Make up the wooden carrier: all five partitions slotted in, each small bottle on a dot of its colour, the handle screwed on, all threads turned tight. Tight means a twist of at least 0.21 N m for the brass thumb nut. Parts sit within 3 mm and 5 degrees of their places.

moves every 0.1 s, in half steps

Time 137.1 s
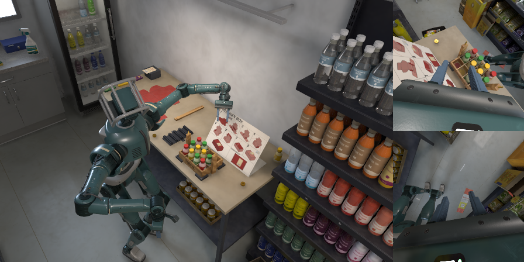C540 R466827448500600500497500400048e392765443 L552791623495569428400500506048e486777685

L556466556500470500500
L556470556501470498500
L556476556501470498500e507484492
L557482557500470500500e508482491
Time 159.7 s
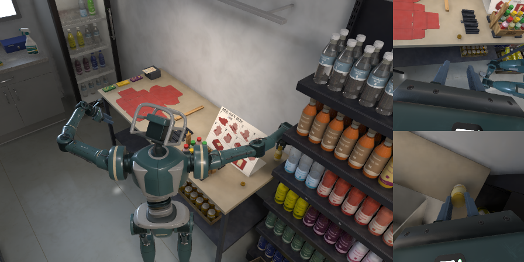C540 R650837611505598520597500474029e593779549 L371810640566570527538500408042e333776550

R450434522
R441438530
R439442534
R441440537
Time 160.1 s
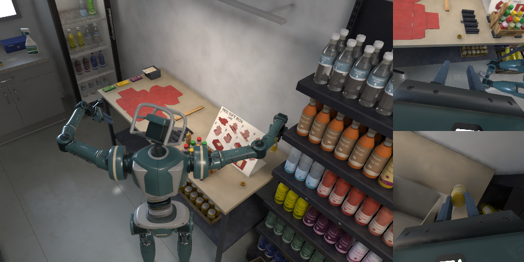C540 R639824617505598519597500474029e594776545 L371810640566570527538500408042e333776550

R445438539
R447436539
R448434537
R450432538e484462528
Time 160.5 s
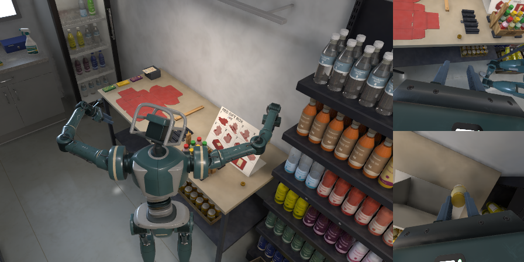C540 R628811625505598519597500474029e592772549 L371810640566570527538500408042e333776550

R450432538
R451432536
R451432536
R452432535
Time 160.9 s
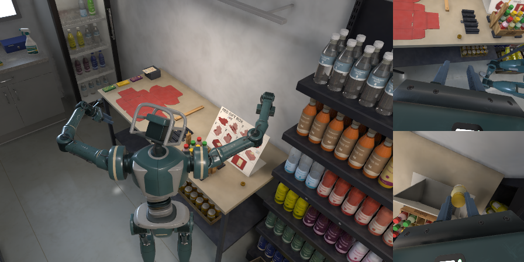C540 R618797633505598519597500474029e588764556 L371810640566570527538500408042e333776550

R450432534
R449434533
R446434533
R444436532
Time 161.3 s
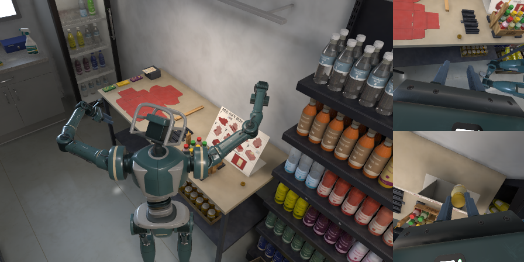C540 R607783640505598519597500475029e581756564 L371810640566570527538500408042e333776550

R441436530
R437440525
R432446521
R425460510
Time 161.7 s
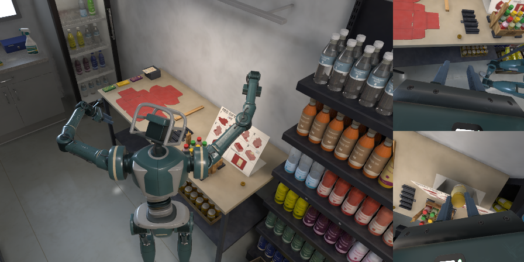C540 R596771646505598519597500474029e572749571 L371810640566570527538500408042e333776549

R418474498
R417494484
R419512472e530504464
R424526460500498500500e536508458
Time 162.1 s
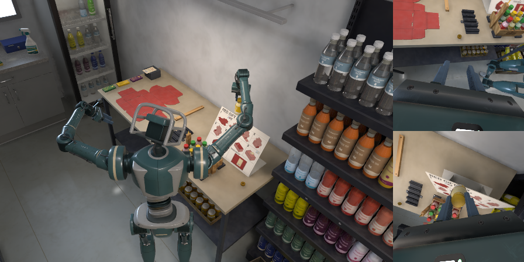C540 R576768644506598520597500475029e575748567 L370810640566570527538500408042e333776550

R430536452499496502500
R434540450499494502500
R438540448499494502500
R437538445499494502500
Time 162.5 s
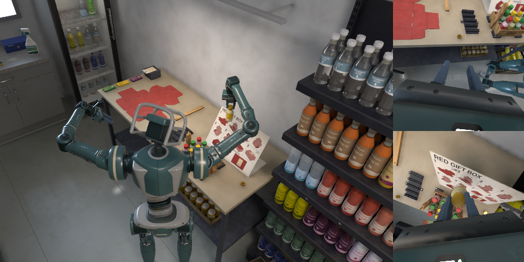C540 R562776634505598520598500478029e582753559 L371810640566570527538500408042e333776550

R437536445499494502500
R437536445500494500500
R439538446498494499500
R442544445497494501500
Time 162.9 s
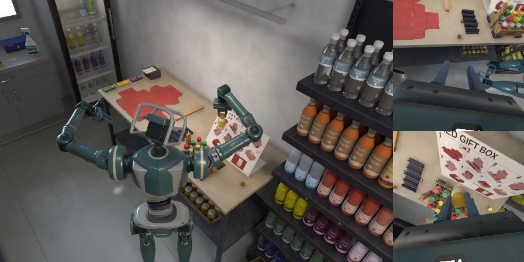C540 R549783623504598520598499482029e586757555 L371810640566570527538500408042e333776550

R446550450499494502500
R452560456499492502500
R461570463500492500500e512520488
R470580471500494500500e511522490
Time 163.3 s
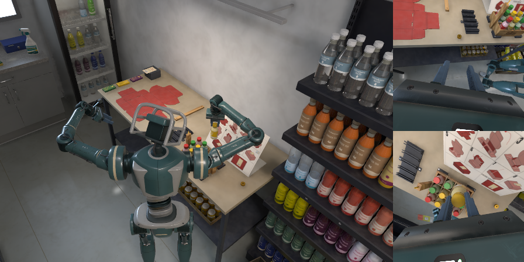C540 R538796613503598520599499487029e588761552 L371810640566570527538500408042e333776550

R477584480499496502500e508522493
R483586485499496502500
R490586489500494500500
R494574494
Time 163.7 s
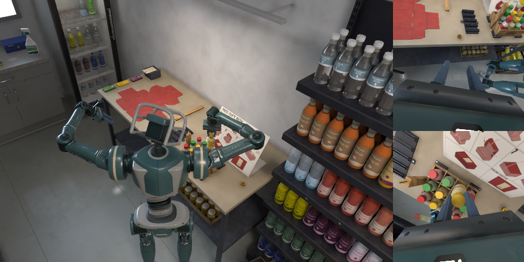C540 R535812610502598520599500490029e590767551 L371810640566570527538500408042e333776550

R498558496
R500532500
R500510500
hold
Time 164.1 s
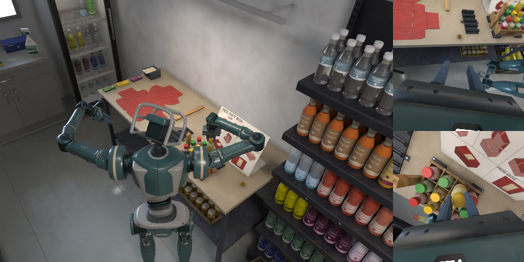C540 R534822610502598520600500491029e591769551 L371810640566570527538500408042e333776549

hold
R499508502
R498520503
R499526502
R500528500
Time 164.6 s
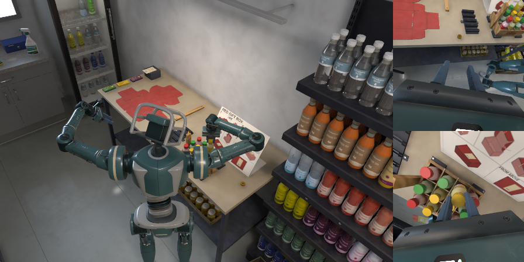C540 R534826610502598520600499491029e591770552 L371810640566570527538500408042e333776549

R498540499
R498554499
R500560500
R500554500
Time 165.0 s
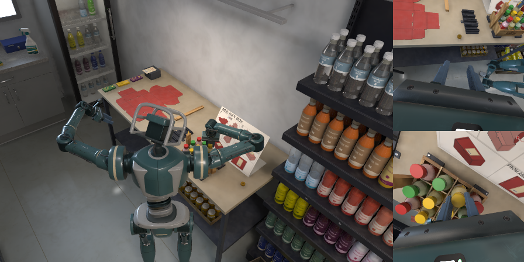C540 R534836610502598520600499491029e591772553 L371810640566570527538500408042e333776549

R500532500
hold
hold
hold
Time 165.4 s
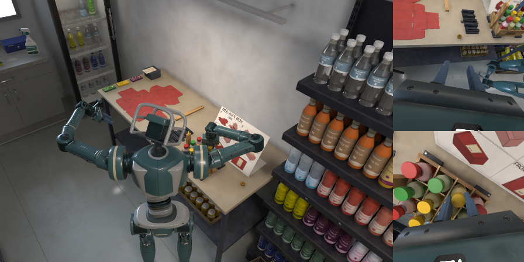C540 R534840610502598520600500491029e591773554 L370810640566570527538500408042e333776549

R500502500499500502513
hold
hold
hold
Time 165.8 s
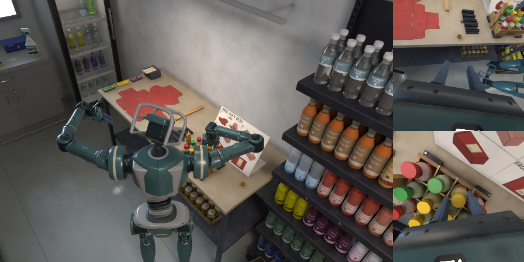C540 R534841610502598520600500491042e591774554 L371810640566570527538500408042e333776549

R500486500
R500462500500498500500
R502444504497492498500
R507440508492480498500
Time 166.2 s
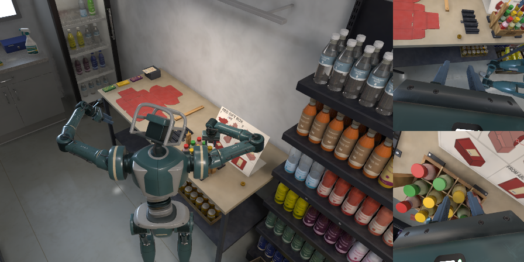C540 R534834610502598519600500493042e591772553 L371810639566570527538500408042e333776550

R512450516488470500503
R519464523488466500500
R525478529487466499500
R528488532488468497500e489482519
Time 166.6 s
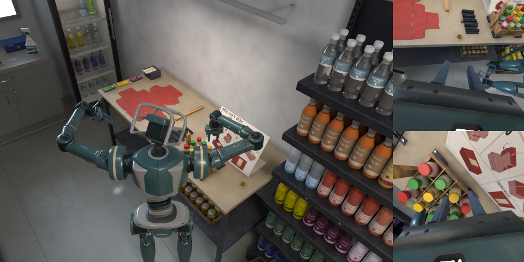C540 R538825615498600509598500519045e590770554 L371810639566570527538500408042e333776550

R528496535488468497500
R530504536489468496500
R530510536490470497500
R526510531493478496500
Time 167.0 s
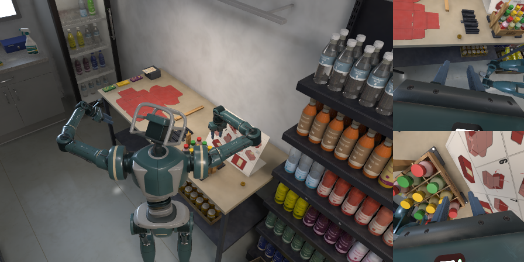C540 R545826623499600501592500540045e587768560 L371810640566570527538500408042e333776549

R517506522497486498500
hold
hold
R500500500
hold
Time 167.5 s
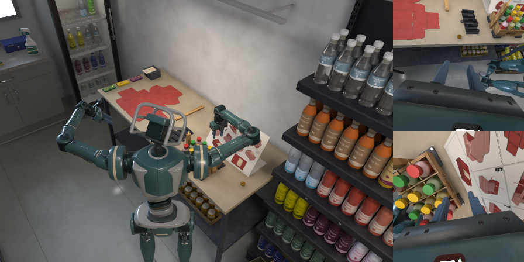C540 R546827625500600500590500544045e586767561 L371810639566570527538500408042e333776549

B500501498
B501504491
B503507480
R500500500 B505511469
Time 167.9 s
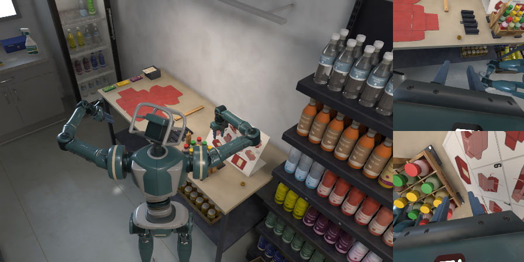C540 R548827623500600500591500542045e586767559 L372810642567570526536500407042e333776553

B507515459
B509519451
B510522442
B511524435
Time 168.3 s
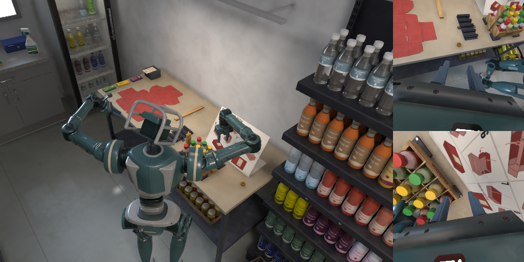C540 R555827613500600500596500528045e584768544 L384810657570570516522500403042e332776574

B513526429
B514528424
B514529420
B514530418
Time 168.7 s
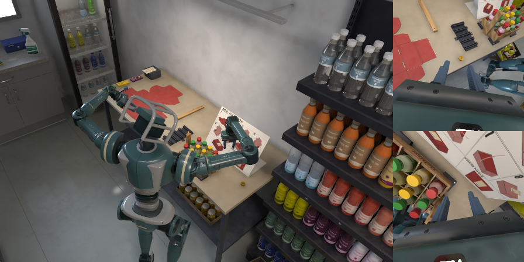C540 R563827598500600501600500510045e577768522 L403810674572570502504500400042e338776606

B515530418
B515530418
B515529420
B514528423
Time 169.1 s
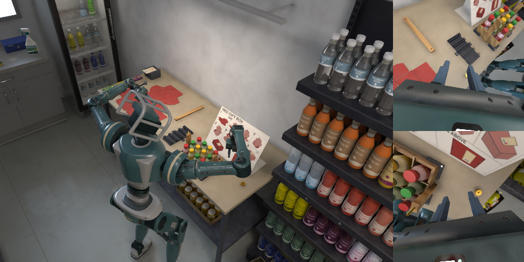C540 R569827575500600501598500483045e564768500 L435810691570570483477500403042e352776640

B513526428
B511524434
B510522441
B509519449
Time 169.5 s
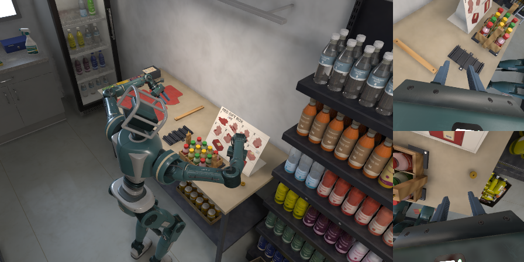C540 R569827560500600501594500466045e549768486 L458810697565570471460500408042e369776663

B507515458
B505512468
B503508478
B502504489
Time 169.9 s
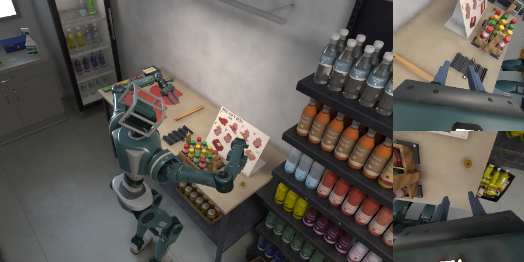C540 R568827549500600501589500455045e541768479 L473810698562570464449500414042e380776674

hold
hold
hold
hold
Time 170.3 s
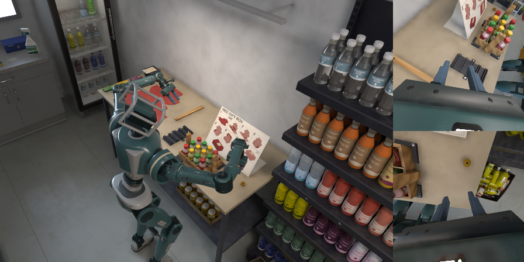C540 R568827548500600500589500454045e541768479 L475810698561570463449500414042e380776675

hold
R500500500500490500500 L508508514500492500500
R500500500500478500500 L517514526502484501500
R500500500500468500500 L524520537501478503500
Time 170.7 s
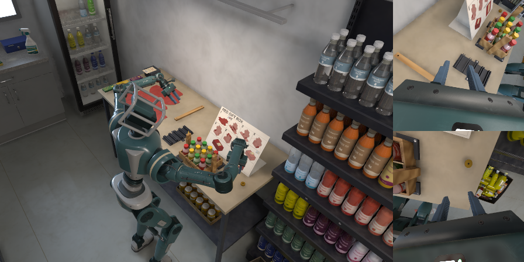C540 R568827549500600500593500463045e541768479 L477812702564570468455500411042e381776675

R500500500500464500500 L528522539501474503500
R500500500500460500500 L525522540501470503500
R500500500500460500500 L522520538502470501500
R500500500500460500500 L520520537502470501500
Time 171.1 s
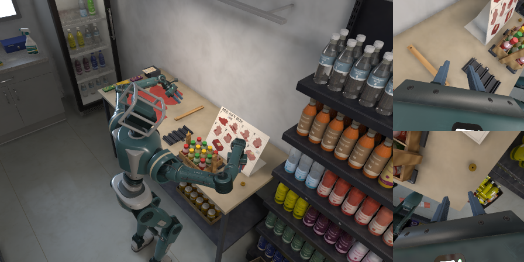C540 R568827548500600500600500491045e541768479 L482816710568571482475500403042e384777676

R500500500500460500500 L521520535501470503500
R500500500500460500500 L520518533501470503500
R500500500500460500500 L520518533502470501500
R500500500500462500500e499492502 L518518533502470501500
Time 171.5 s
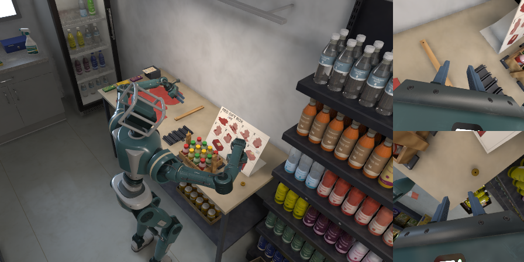C540 R568827548500600500598500521045e541769479 L487820717569572497496500400042e387777676

R500500500500460500500 L518518533501470503500
R500500500500460500500 L516518532501470503500
R500500500500460500500 L517518531499470502500
R500500500500460500500 L516518532499468502500e525484501
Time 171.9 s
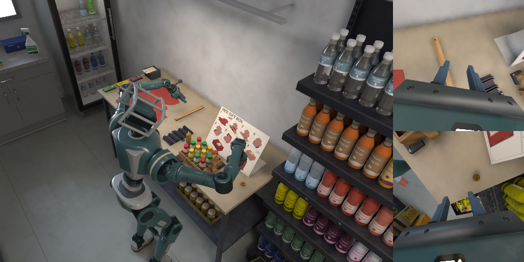C540 R568827549500600501588499548045e541768479 L490824724567574512518499402042e391776677

R500500500500460500500 L516520532501468503500e531482502
R500500500500462500500 L518520533501470503500
R500500500500462500500 L518520533501470503500
R500502500500460500500 L515524534499470502500
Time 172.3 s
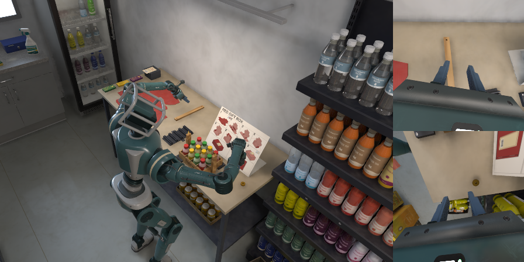C540 R568827548500600501570499571045e541769479 L494829731561575526540500408042e398773677

R500500500500462500500 L517524535499470502500
R500500500500468500500 L517530535499470502500
R500500500500476500500 L519532534501470503500
R500500500500488500500 L513534529501474503500
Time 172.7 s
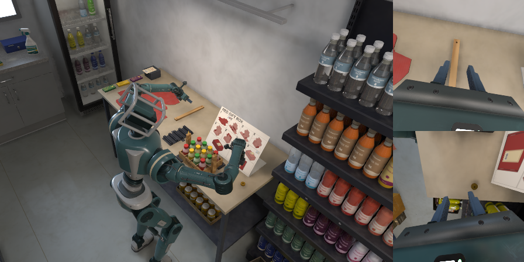C540 R568827548500600501554499584045e541769479 L498835738553576538558500419042e408773676

L508528518500482500500
R500500500 L502516508500490500500
hold
hold
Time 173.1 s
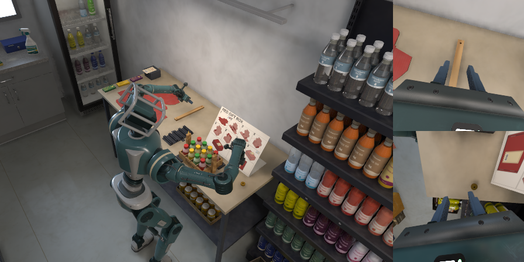C540 R568827548500600501554499584045e541769479 L499838740550576541563500423042e412774676

hold
hold
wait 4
L500524500
L499550497
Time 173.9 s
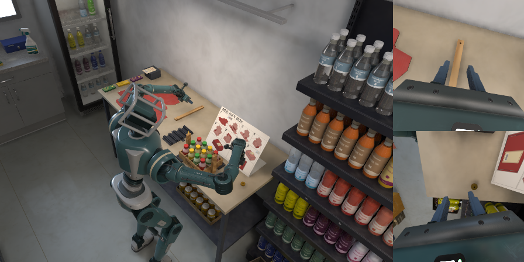C540 R568827548500600501554499584045e541769479 L498840740550576541563500423042e412775676

L499568497
L499572497
L499572497
L499570497
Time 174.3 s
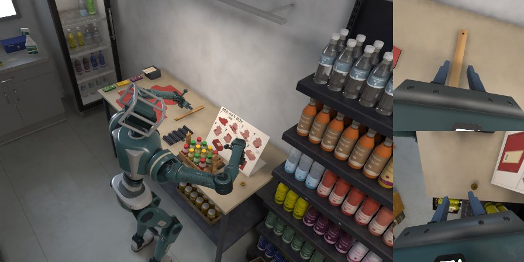C540 R568827548500600501554499584045e541769479 L498855739550576541563500423042e415783676

L501560498
L500548500
L500526500500502500500
hold
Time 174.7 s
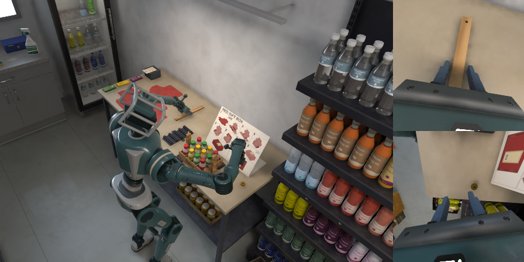C540 R568827548500600501554499584045e541769479 L498864739550576541563500423042e418789675

hold
L499498502500500500460
L500500500500500500460
L500500500500500500460
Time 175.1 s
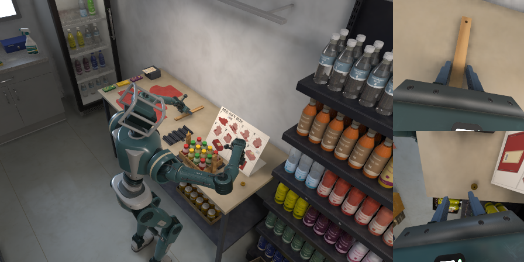C540 R568827548500600501554499584045e541769479 L498865739551576540563500422032e418790675

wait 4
L500500500
hold
hold
R517518507500502500500 L501468494500504500500
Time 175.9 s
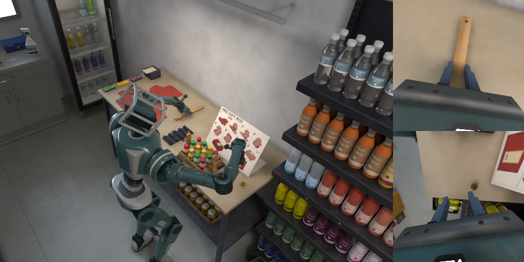C540 R568827548500600501554499584045e541769479 L498865739551576540563500422027e418790675

R534538517500504500500 L500434484500510500500
R549560524500506500500 L496414463500518500500
R554572527500510500500e521510552 L493416440500524500500
R556580528500512500500e521512559 L492422419499528502500
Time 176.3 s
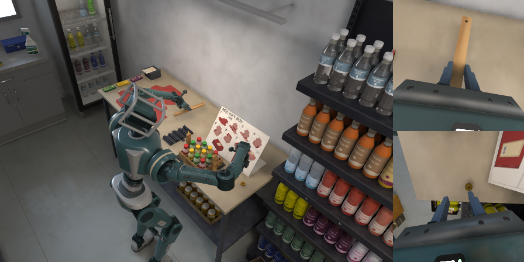C540 R576836552500600500557500582045e545771487 L498851733554576536555500417027e408779677

R552580526500510500500 L492432407497530501500e430464501
R536570518500508500500 L492444403498532499500e436480499
R522552510501506498500 L494450404500532500500e442486496
R509528505 L495456405500534500500e456486495
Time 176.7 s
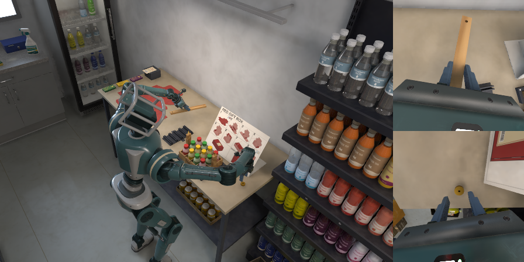C540 R585852557499600500563500578045e548775496 L496836712561576522533500406027e394772677

L498462404499534502500e464492495
L502466406497532501500e473492496
L502468406498532499500
L505470408500532500500
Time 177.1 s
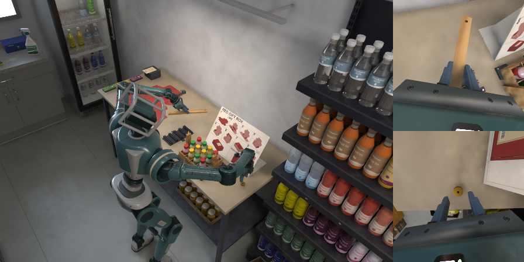C540 R585853557500600500563500578045e548776496 L495828693565576507510500401027e388770676

L507474409500532500500
L508476410499532502500
L511476409498534499500
L514476409498534499500
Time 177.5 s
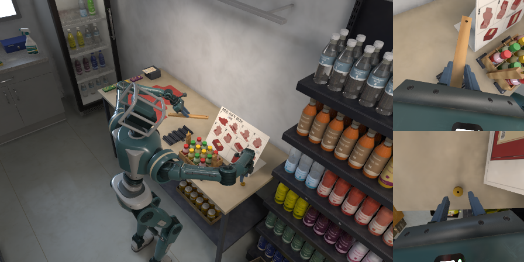C540 R585854557500600500563500578045e548776496 L497824676564576494490500401027e387770675

L514478409500532500500
L516480410500532500500e528482500
L521482408500532500500e537484501
L524482407500532500500e546490501
